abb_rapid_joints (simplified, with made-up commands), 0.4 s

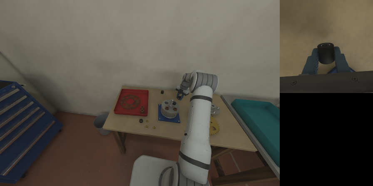R joints 10 53 70 3 61 31, 711 -102 54, -6 5 -100, -68 -74 0, 28. Torso joints 465. Base. Head 10 42. Camera 6 164 703, 73 13 -67, 18 -98 0
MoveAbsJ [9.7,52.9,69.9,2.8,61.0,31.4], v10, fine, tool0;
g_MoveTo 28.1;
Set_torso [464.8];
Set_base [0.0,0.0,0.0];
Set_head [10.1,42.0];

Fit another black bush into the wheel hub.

MoveAbsJ [12.1,60.6,56.2,14.2,80.6,35.4], v150, fine, tool0;
g_MoveTo 0.0;
Set_base [-0.1,0.0,0.0];
Set_head [10.0,42.0];
